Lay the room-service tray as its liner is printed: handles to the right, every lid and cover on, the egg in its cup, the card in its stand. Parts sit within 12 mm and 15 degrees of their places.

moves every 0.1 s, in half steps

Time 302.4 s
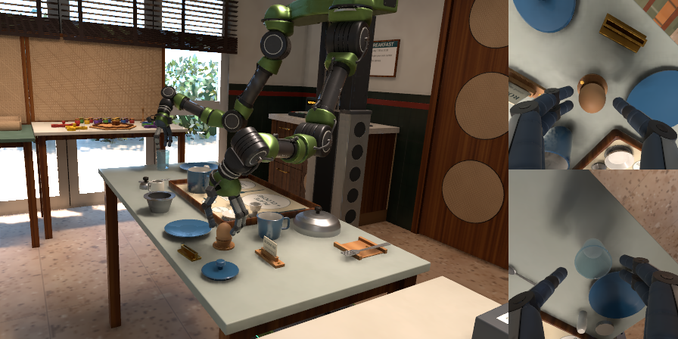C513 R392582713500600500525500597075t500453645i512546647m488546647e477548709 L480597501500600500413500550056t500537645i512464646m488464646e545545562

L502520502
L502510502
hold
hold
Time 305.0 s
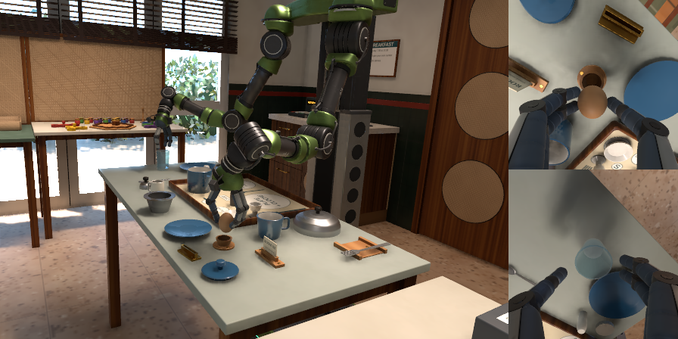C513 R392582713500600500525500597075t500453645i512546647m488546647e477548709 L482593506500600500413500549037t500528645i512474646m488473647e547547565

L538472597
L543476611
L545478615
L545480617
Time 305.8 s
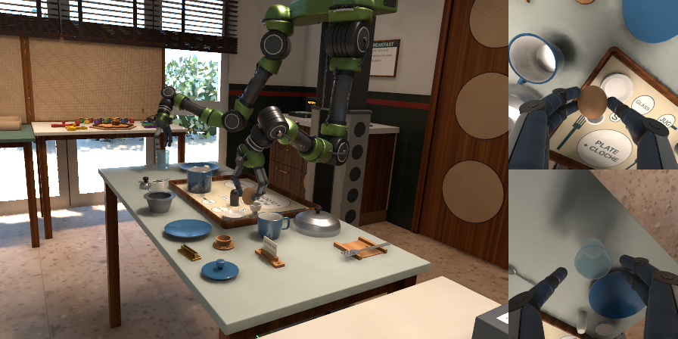C513 R392582713501600500525500597075t500453645i512546647m488546647e477548709 L496586546500600499413500550037t500528645i512474646m488473647e567558595

L537492591
L530498572
L520504549
L512508529
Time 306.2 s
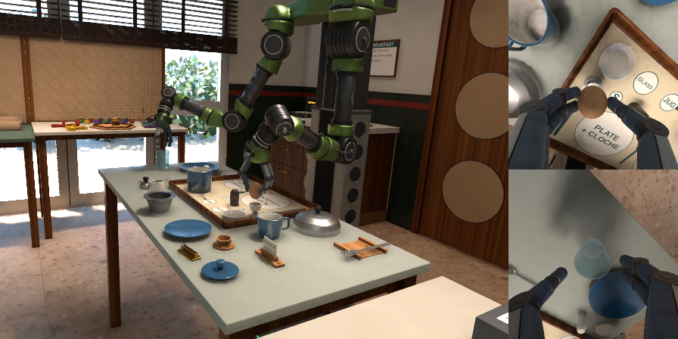C513 R392582713500600500525500597075t500453645i512546647m488546647e477548709 L501586559500600500413500550037t500528645i512474646m488473647e576559604

L507506513
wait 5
L504500500
hold
hold
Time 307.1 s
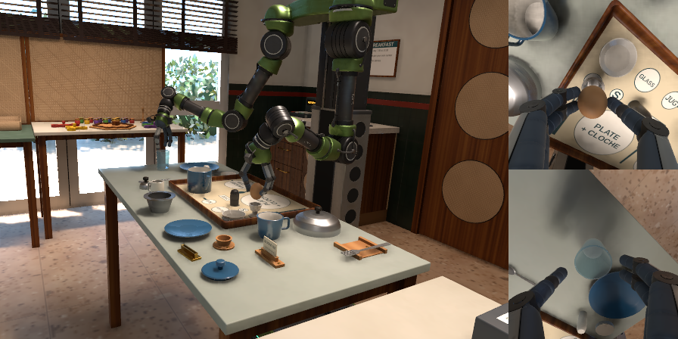C513 R392582713500600500525500597075t500453645i512546647m488546647e477548709 L502587560500600500413500550037t500528645i512474646m488473647e578558605

L502506498
L502514496
L502524496
L502528498
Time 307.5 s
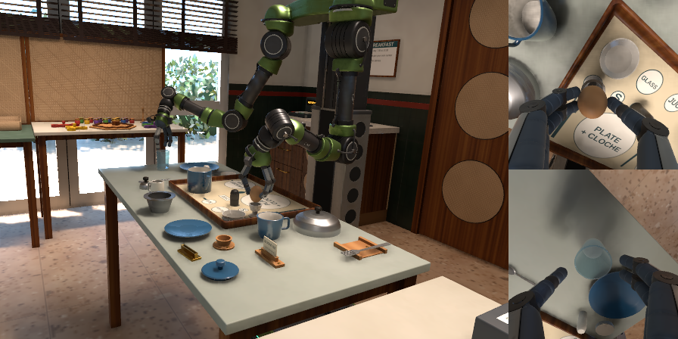C513 R392582713501600500525500597075t500453645i512546647m488546647e477548709 L501589559500600500413500550037t500528645i512474646m488473647e578558606

L502528500
L502522500
L502514500
L502508500t500497499i500502499m500503499
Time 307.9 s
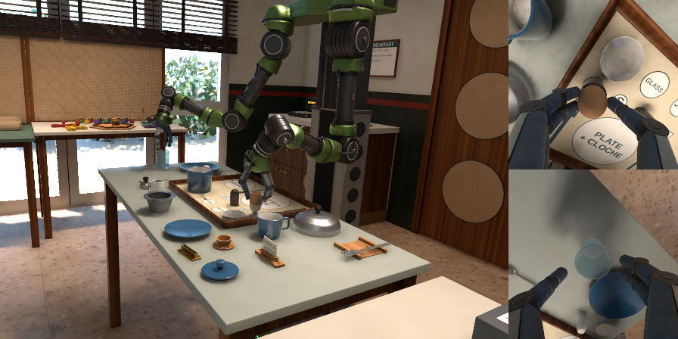C513 R392582713500600500525500597075t500453645i512546647m488546647e477548709 L501593559500600500413500550037t500528645i512474646m488473647e579558606

Lt500499500i500501500m500501500
Lt500501500i500499500m500499500
Lt500502500i500497500m500497500
Lt500503500i500496500m500496500
Lt500504500i500495500m500495500
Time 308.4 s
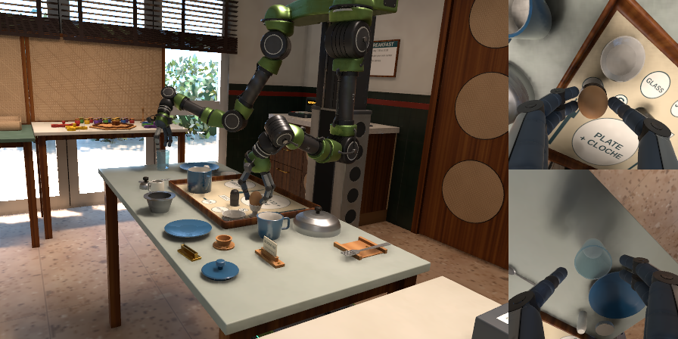C513 R392582713501600500525500597075t500453645i512546647m488546647e477548709 L501594559500600500413500550043t500530645i512471646m488471647e579558607

Lt500504500i500496500m500496500
Li500497500m500497500
hold
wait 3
R502504500 L502492500
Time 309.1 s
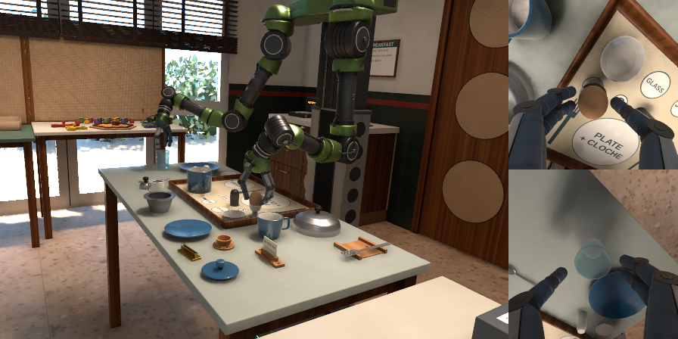C513 R392582713500600500525500597075t500453645i512546647m488546647e477548709 L501594559500600500413500550049t500534645i512467646m488467647e579558607

R502514498500500502500 L502480500
R502530498 L502460500
R504542498 L502446498
R502544500 L499444486
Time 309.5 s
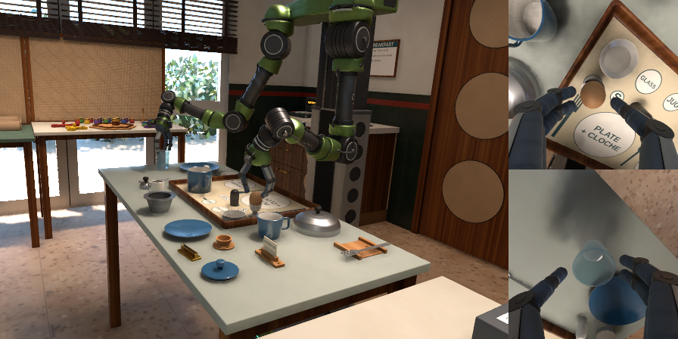C513 R392587713500600500525500597075t500453645i512546647m488546647e478549709 L501587559500600500413500549049t500534645i512467646m488467647e578558606

R502538500 L496456470498498500500t500496500i500504500m500504500
R502528500 L490474443498496500500i500505500m500505500
R502518500t500504500i500496500m500496500 L485490417498496502500t500495500m500505500
Rt500505500m500495500 L480500393496494502500t500496500i500505500m500505500
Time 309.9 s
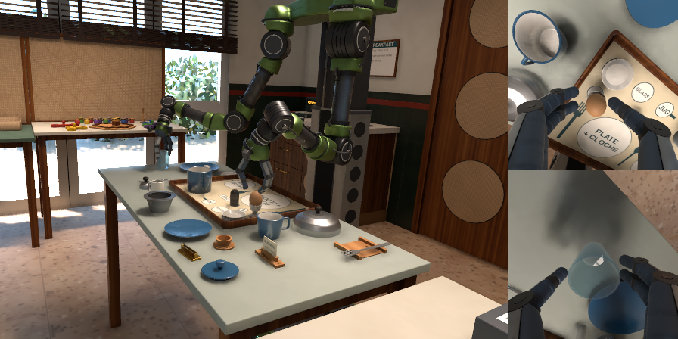C513 R392593713500600500525500597073t500455645i512544647m488544647e479549708 L499582548499600499412500548041t500530645i512472646m488472647e572559600

Rt500505500i500495500 L477508381494494502500t500498500i500501500m500502500
Rt500505500i500495500m500495500 L476510375492490503500t500495499i500504499m500504499
Rt500505500i500495500m500495500 L476512375492490505500t500499500i500501500m500501500
R504498500t500505500i500495500m500495500 L476510375490488505500t500496499i500503499m500503499
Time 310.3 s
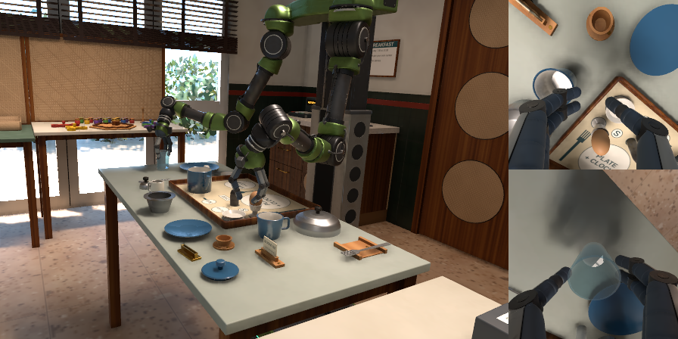C513 R392593713500600500525500597061t500461645i512539647m488539647e479549708 L494584526498600495410500543034t500526645i512475646m488475646e563557588

Rt500505500i500495500m500495500 L476510375490488505500t500500501i500500501m500501500
Rt500505500i500495500m500495500 L474510376488486505500t500496500i500502500m500503500
Rt500501500i500499500m500495500 L474512376488486505500t500501501i500500501m500499501
Rt500502500i500498500m500499500 L474512376488486505500
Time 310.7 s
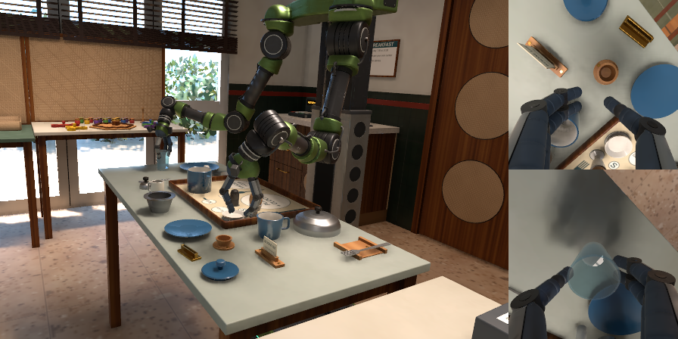C513 R392593713500600500525500597056t500463646i512537647m488535647e479549708 L489587504496599489406500535032t500524645i512475646m488476647e556553575

Rt500505499i500496499m500497499 L474510376488488505500
Rt500509499i500493499m500495499 L476510375488490503500
Rm500494499 L476510377490490503500
Rm500494499 L477510381492492503500
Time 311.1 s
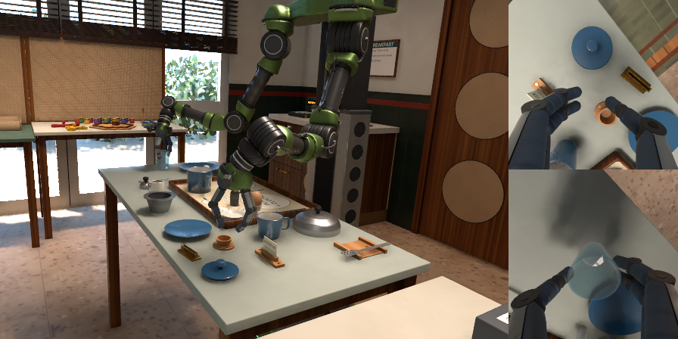C513 R392593713500600500525500597054t500464645i512536647m488535647e479549708 L485589481496599484404500529034t500526646i512475647m488475647e549545561

Ri500493499m500493499 L477512387494492502500
L479514405494494502500
L484516423
L490518451496498502500
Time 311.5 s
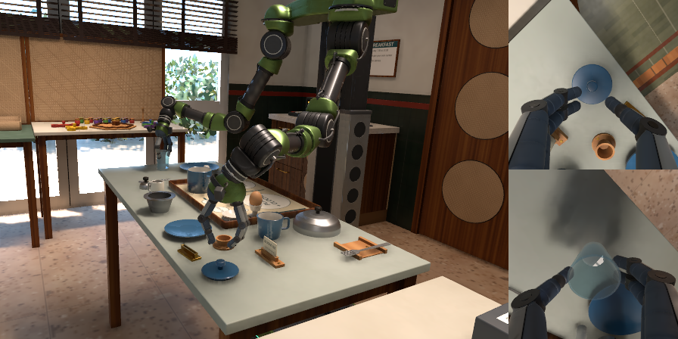C513 R392593713500600500525500597054t500464645i512536647m488535647e479549708 L481592464495598481403500526034t500526646i512475647m488475647e544534547

L496516474
L499510492
hold
hold
hold
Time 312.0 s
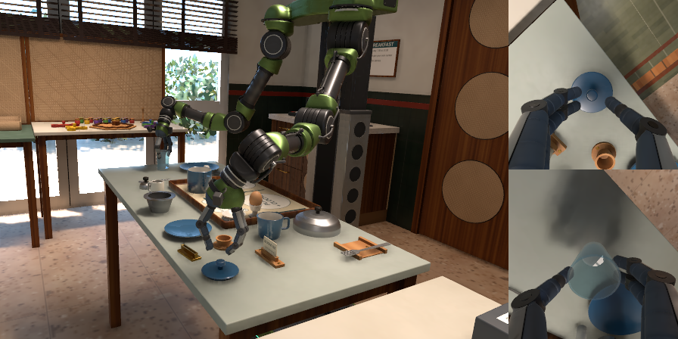C513 R392593713500600500525500597054t500464645i512536647m488535647e480549708 L480594462495598480403500525034t500526646i512475647m488475647e542531544

hold
hold
L500498502
hold
hold
L500498502
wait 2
R502488500
R502476500
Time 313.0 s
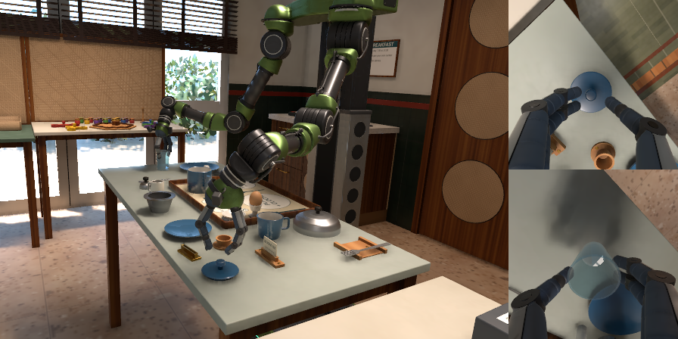C513 R392593713500600500525500597054t500464645i512536647m488535647e479549708 L480594462495598480403500526034t500526646i512475647m488475647e542532544

R502452494500496500500
R505432484500494500500
R511412457500492500500
R517408432498490500500
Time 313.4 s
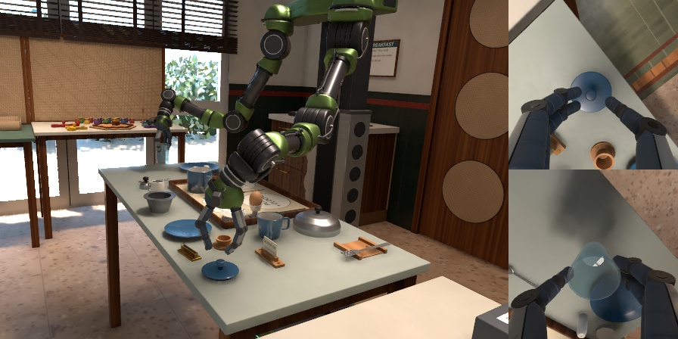C513 R392582710500600500522500597054t500464645i512536647m488535647e478549708 L480593462495598480403500526034t500526646i512475647m488475647e542532544

R525416406498488500500
R530430391500486500500
R535446381500486500500
R539458377500484498500
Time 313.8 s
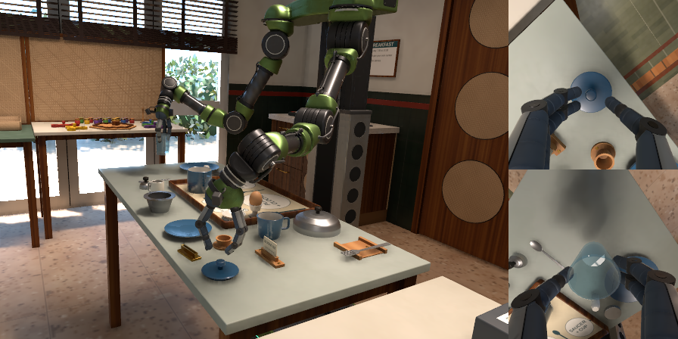C513 R397569691499600501514500599054t500464645i512536647m488535647e478549702 L480594462495598480403500525034t500526646i512475647m488475647e542532544

R542468374498482498500
R544476374498480498500
R548482376498480500500
R550488376500478500500
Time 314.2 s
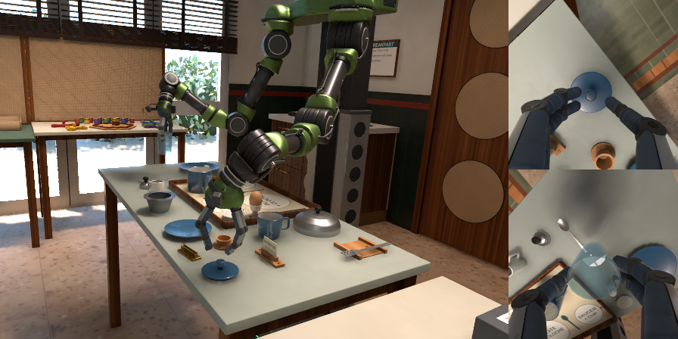C513 R403565672500600500504500600054t500464645i512536647m488535647e481550694 L480594462495598480403500525034t500526646i512475647m488475647e542532544

R555490377500476500500
R557494377498474500500
R559496381498474500500
R563498381498472500500
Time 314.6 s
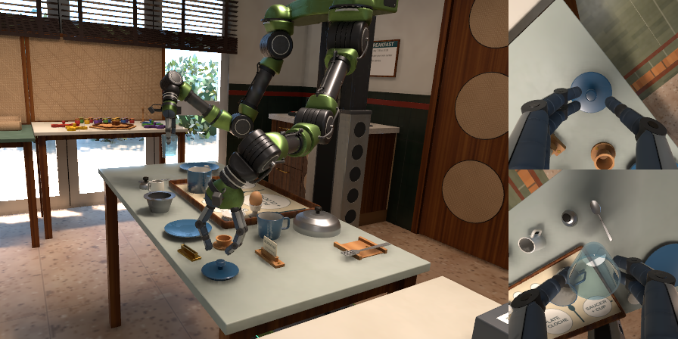C513 R414564646499600500488499599054t500464645i512536647m488535647e484551687 L480594462495598480403500525034t500526646i512475647m488475647e542532544

R565498383498472500500
R569498384498472498500
R572498388498474498500
R575498388500474500500
